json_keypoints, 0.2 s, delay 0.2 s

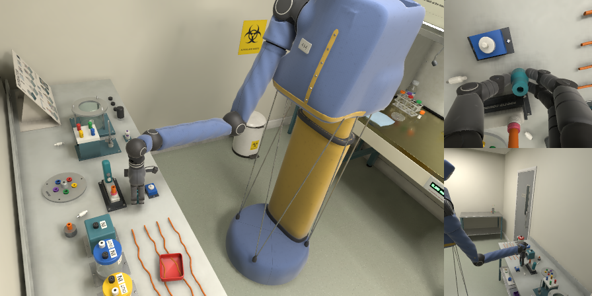R 839 -161 38, 1 2 -100, 39 92 2, 26, tips 0 -24 175, 15 23 177, -15 24 177. Base. Camera 1231 767 1137, -52 -58 -62, -81 57 14
{"arm": {"points": [837.6, -163.4, 157.9, 830.0, -182.3, 37.5, 847.6, -140.3, 38.4], "thumb": [0.0, -24.2, 175.3], "index": [15.2, 23.4, 177.1], "middle": [-15.2, 24.3, 177.4]}, "base": [0.0, 0.0, 0.000]}

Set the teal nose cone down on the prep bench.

{"arm": {"points": [838.0, -164.1, 149.5, 833.1, -176.2, 29.2, 845.0, -147.7, 29.8], "thumb": [0.0, -6.1, 168.1], "index": [15.2, 9.3, 172.1], "middle": [-15.2, 9.1, 172.0]}, "base": [0.1, -0.1, 0.000]}
